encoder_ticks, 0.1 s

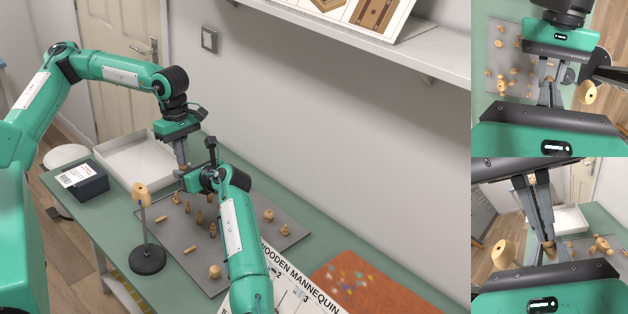R joints 80 9 -76 88 -60 48 -45, 508 237 1067, -30 86 -41, 94 33 -1, 26. L joints 118 57 -99 115 -67 85 -13, 509 236 1107, 7 -20 -98, -95 -33 0, 4. Torso joints 592. Base. Camera 247 -639 1795, 34 73 -60, 92 -39 5
2953,2149,1182,3047,1371,2595,1537,26,3391,2698,924,3353,1283,3017,1897,4,592,0,0,2048

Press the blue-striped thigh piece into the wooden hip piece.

2953,2150,1183,3047,1371,2596,1537,1,3392,2698,924,3353,1280,3017,1897,0,592,0,0,2048
